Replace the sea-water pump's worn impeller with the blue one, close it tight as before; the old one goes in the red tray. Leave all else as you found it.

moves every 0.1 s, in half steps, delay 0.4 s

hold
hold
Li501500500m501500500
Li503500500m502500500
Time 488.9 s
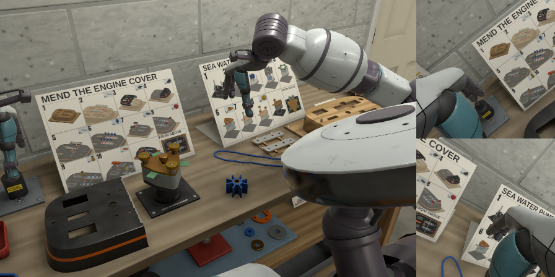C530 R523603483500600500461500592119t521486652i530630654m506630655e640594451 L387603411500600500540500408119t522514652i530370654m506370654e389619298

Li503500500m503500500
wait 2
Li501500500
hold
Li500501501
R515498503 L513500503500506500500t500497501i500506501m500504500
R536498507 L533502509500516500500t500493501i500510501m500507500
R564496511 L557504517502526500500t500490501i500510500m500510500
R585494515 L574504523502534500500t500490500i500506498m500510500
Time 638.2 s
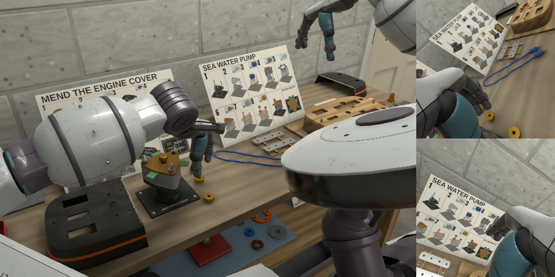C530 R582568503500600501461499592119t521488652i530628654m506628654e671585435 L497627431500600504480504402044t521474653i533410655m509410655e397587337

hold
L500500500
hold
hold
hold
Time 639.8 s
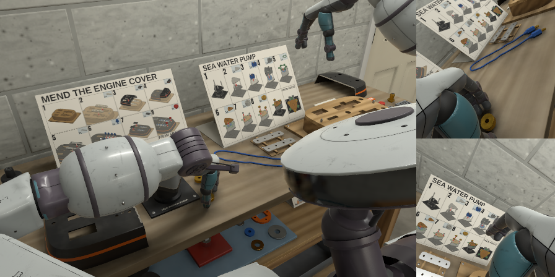C530 R582568503500600501461499592119t521488652i530628654m506628654e671585435 L499649431500600504487504401044t521474653i533410655m509410655e397597340

Lt500490500i500510500m500510500
Lt500489500i500511500m500511500
Lt500491500i500506500m500505500
Lt500503500i500501499m500505499
L500502500t500497499i500504499m500503499
Lt501490497i499507498m499505498
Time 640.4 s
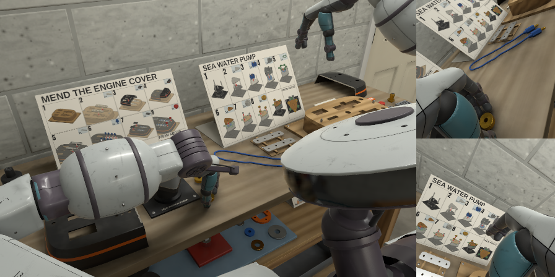C530 R582568503500600501461499592119t521488652i530628654m506628654e671585435 L499649431500600504487504401027t521466653i533418655m509418655e397597340

Lt502483495i499508498m499506497
hold
Lt502484496i499509498m500507498
hold
L500492500m500507497
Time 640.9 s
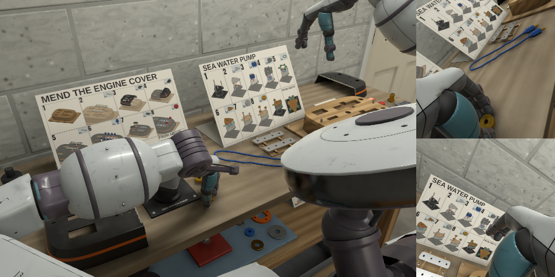C530 R582568503500600501461499592119t521488652i530628654m506628654e671585435 L499649431500600504487504401021t521464653i534422655m509423654e397597340

L500480500500504500500e499482494
L500458500500510500500
L500436500500516500500
L500418500500522500500
Re500500500 L500404502500528500500e498460482
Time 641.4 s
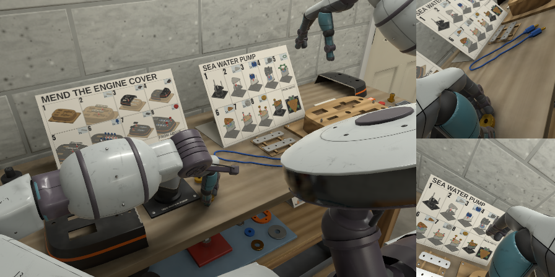C530 R582568503500600501461499592119t521488652i530628654m506628654e671585435 L499648431500600504486504401020t521463653i534423655m509423654e397595340

L492396502500532500500e497458476
L479396498500534500500
L456410495500534498500
L427432491500534498500
L412456488498534498500e480518445
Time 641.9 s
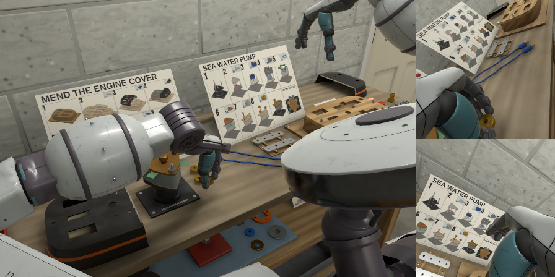C530 R582568503500600501461499592119t521488652i530628654m506628654e671585435 L499628431501600504467504406020t521463653i534423655m509423654e397586335

L410472488498530498500e483520450
L429490493500522500500e488518462
L458512497498516500500
L484518499498510500500
L494516499
